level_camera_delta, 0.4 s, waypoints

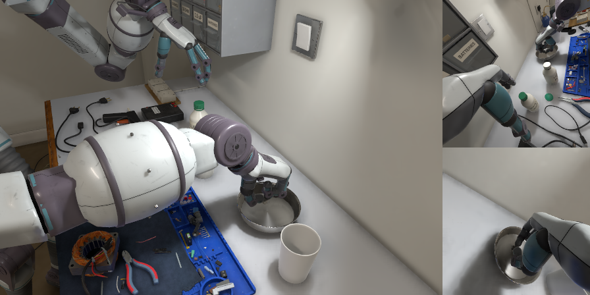R 113 522 530, 3 100 1, 93 -3 38, 0, tips 24 46 133, 27 70 135, 9 56 81. L -114 345 870, 0 100 0, -95 0 31, 119, tips 21 14 152, 30 -130 154, 6 -130 154. Camera 560, 1 57 82, 100 -2 0

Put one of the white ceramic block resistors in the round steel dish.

R501510501500500500500t501504498i501496498m500500500 L500500500
